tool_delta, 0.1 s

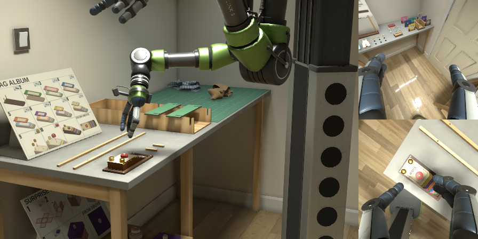R -169 421 1580, -27 96 -9, -29 0 96, 61, tips 0 -39 145, 12 38 147, -12 38 147. L -141 23 1008, -73 57 -38, -47 -1 88, 126, tips 0 75 145, 12 -74 147, -12 -74 147. Base. Camera 547, 0 24 97, 100 0 0

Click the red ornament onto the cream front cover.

R496499462499531502501t500500500i500500500m500500500 L500500500 B500500500
